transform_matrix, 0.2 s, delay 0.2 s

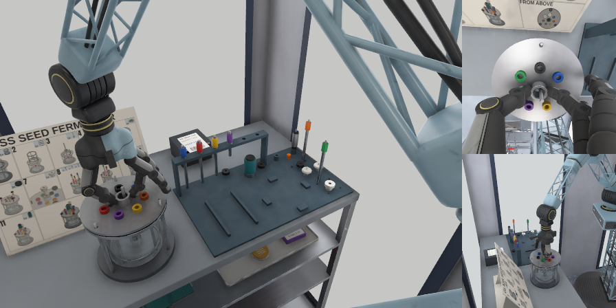R 576 453 197, 1 -4 -100, 33 -94 4, 26, tips 0 -26 175, 30 95 176, 0 24 177, -30 96 176. Camera 2 285 690, 81 -12 -58, -16 -99 -1
matrix: 0.944 0.331 0.009 0.576 0.331 -0.943 -0.035 0.453 -0.004 0.036 -0.999 0.197; gripper: 0.026; thumb: 0.000 -0.026 0.175; index: 0.030 0.095 0.176; middle: 0.000 0.024 0.177; ring: -0.030 0.096 0.176

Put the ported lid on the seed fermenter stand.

matrix: 0.944 0.331 0.008 0.575 0.331 -0.943 -0.034 0.453 -0.004 0.035 -0.999 0.196; gripper: 0.031; thumb: 0.000 -0.029 0.175; index: 0.030 0.096 0.176; middle: 0.000 0.026 0.177; ring: -0.030 0.095 0.176
